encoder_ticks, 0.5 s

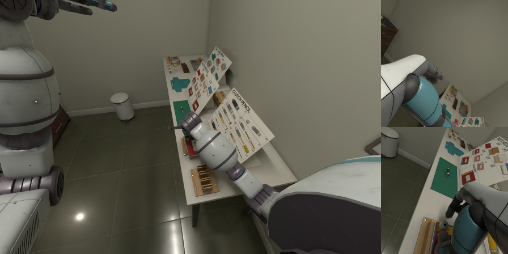R joints 21 20 -18 107 -1 -86 42, 652 -232 69, 0 0 -100, 92 -38 0, 19, tips 24 31 133, 25 85 135, 9 56 88. L joints 63 13 -18 118 26 -89 98, 716 18 692, 47 -83 -30, -86 -51 4, 119, tips 21 14 152, 30 -130 154, 6 -130 154. Torso joints 567. Base. Head -22 46. Camera 104 -30 748, 64 -26 -72, -38 -93 0
2290,2278,1843,3267,2041,1068,2530,19,24,31,133,25,85,135,9,56,88,2766,2201,1842,3395,2344,1033,3168,119,21,14,152,30,-130,154,6,-130,154,567,0,0,2048,1796,2572

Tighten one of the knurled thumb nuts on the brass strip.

2295,2278,1845,3274,2043,1057,2528,19,24,31,133,25,86,135,9,55,92,2765,2201,1842,3395,2344,1033,3168,119,21,13,152,30,-130,154,6,-130,154,567,0,0,2048,1795,2572
